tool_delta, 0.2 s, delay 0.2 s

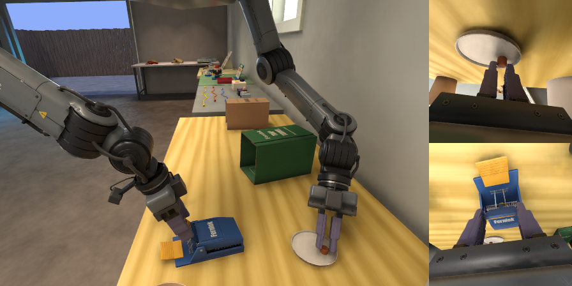R -78 368 390, 36 93 9, -24 0 97, 54. L 237 416 370, -26 77 -59, 91 0 -40, 16. Base. Camera 447, -1 40 91, 100 3 0

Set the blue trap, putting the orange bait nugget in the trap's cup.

R501500502500499500489 L496499495500500500497 B500500500
